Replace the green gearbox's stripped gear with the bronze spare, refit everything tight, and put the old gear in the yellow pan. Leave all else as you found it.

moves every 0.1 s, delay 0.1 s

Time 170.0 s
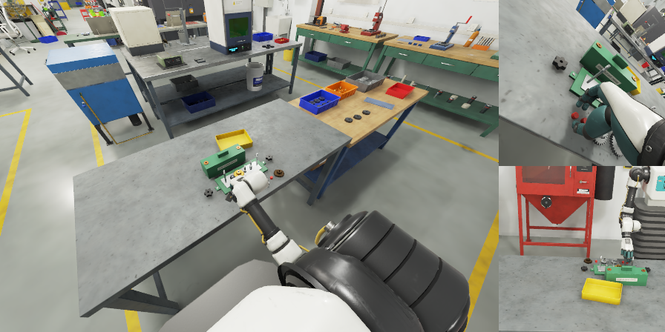C546 R486668362500600500442500581027t515525624i524567625m507568625r490540566l479539560e536632273 E464547

R500507499t500504499i499498499m500498499r500500499l500500499
Rt500501500i499500500m500499500r499500500l501500500
Rt500503500i499498500m500498500l500500499
Rt500507499i500496499m500496499r500500498l500500498
Rt501512497i500494498m500494498r500500497l501500497
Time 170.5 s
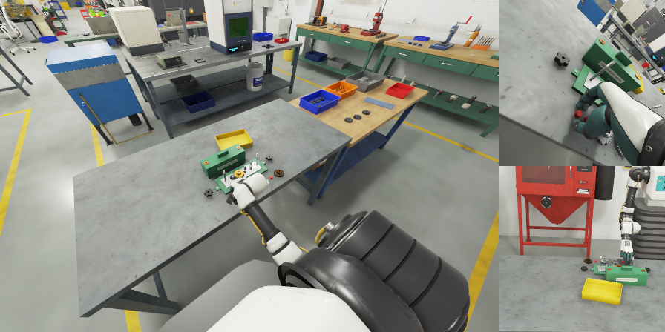C546 R487670362500600500442500581022t515528624i523565625m506566625r490540565l478539559e536632273 E464547

Rt500502501i501497501m500496501r500500501l500500501
Rt500499502r500500502
Rt499497502i500499501m500498501l500500502
Rt500502501i500494500m500495500
Rt500505500i500494500m500495500
